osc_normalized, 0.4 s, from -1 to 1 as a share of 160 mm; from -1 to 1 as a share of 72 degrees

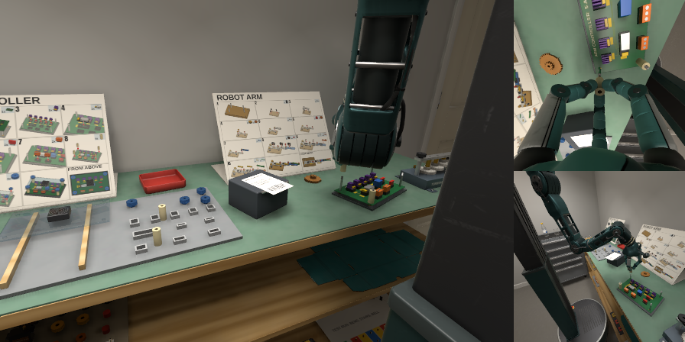R 391 -278 114, 0 0 -100, -89 45 -1, 10, tips 0 -12 152, 12 7 152, -12 7 152. Base. Camera -170 290 365, 83 -43 -36, -45 -89 3

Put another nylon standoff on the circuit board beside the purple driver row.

[-0.002, 0.000, -0.092, 0.000, 0.000, 0.000, 1.00, 0.000, 0.000, 0.000, 0.000, 0.000, 0.000, 0.000, 0.000, 0.000, 0.000, 0.000, 0.000]
